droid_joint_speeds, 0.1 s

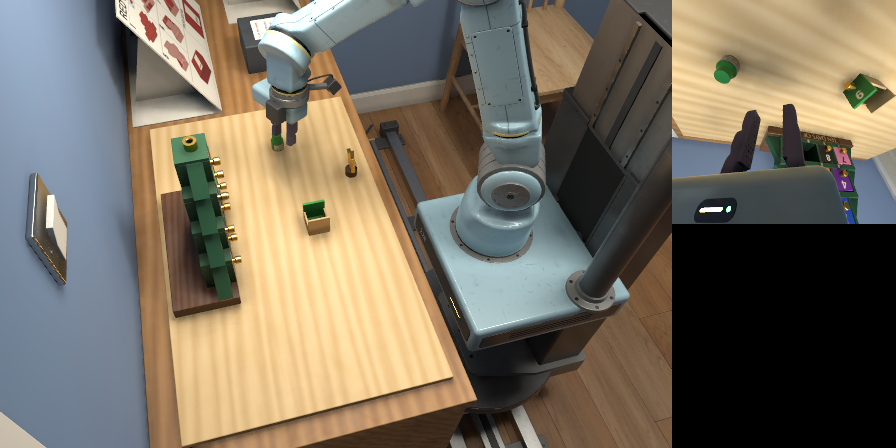R joints 26 13 -1 117 -8 55 -78, 433 -172 908, 8 5 -100, -53 85 0, 28. Torso joints 381. Camera 552 618 1678, -16 -59 -79, -97 25 0

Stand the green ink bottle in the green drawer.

[0.47, 0.30, 0.07, -0.30, 0.12, 0.09, -1.16, 0.61, 0.000]
